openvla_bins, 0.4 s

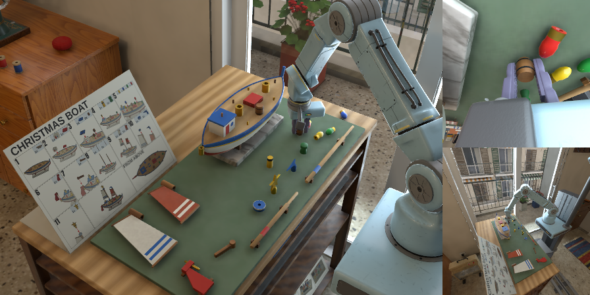R 231 -56 1651, 0 76 65, 99 -10 12, 24. Base. Camera 1054, 0 -76 -65

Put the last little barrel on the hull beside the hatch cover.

116 86 94 128 109 112 48 128 128 128
